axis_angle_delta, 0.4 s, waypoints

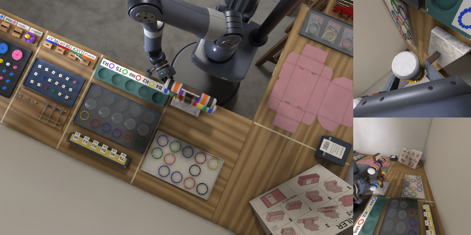R 344 -103 132, 59 76 -27, -42 0 -91, 63. Base. Camera 512 -11 1108, -6 -4 -100, -41 91 -1

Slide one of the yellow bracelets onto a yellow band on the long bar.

position: -0.1 -0.1 0.0; rotation: 0.97 -0.23 -0.05 0.1; gripper: 7.6
